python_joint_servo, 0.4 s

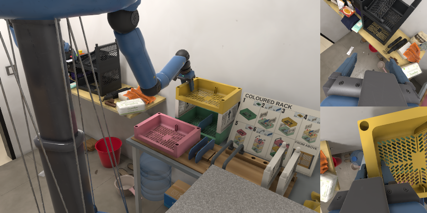R joints 20 21 88 -3 -89 7, 596 -413 1029, 30 -16 -94, -45 -89 0, 42. L joints 19 15 117 7 -93 -8, 592 361 1172, 64 9 -77, 14 -99 0, 94. Torso joints 832. Base. Camera -852 -556 1624, 87 19 -45, 21 -98 0
right.servo_j([0.347, 0.366, 1.536, -0.046, -1.555, 0.117])
right.gripper.move(0.042)
left.servo_j([0.330, 0.266, 2.046, 0.125, -1.621, -0.139])
left.gripper.move(0.094)
torso.move(0.832)
base.move(0.000, 0.000, 0.000)

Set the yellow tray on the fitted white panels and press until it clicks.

right.servo_j([0.346, 0.380, 1.582, -0.049, -1.613, 0.116])
